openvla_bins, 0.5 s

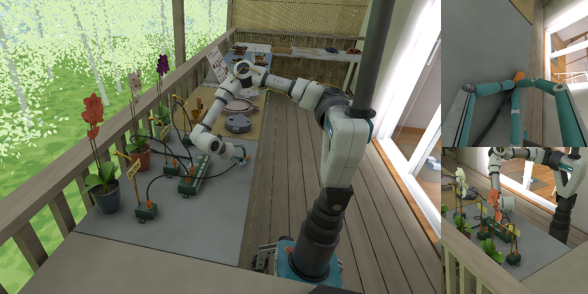R 117 58 1286, 57 25 78, 82 -7 -57, 6, tips 0 -7 199, 9 6 199, -7 6 200. Base. Camera 757, 4 -84 -54

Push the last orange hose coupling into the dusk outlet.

129 100 110 128 128 128 0 128 128 128 128 128 128 128 128 128 128 128 128
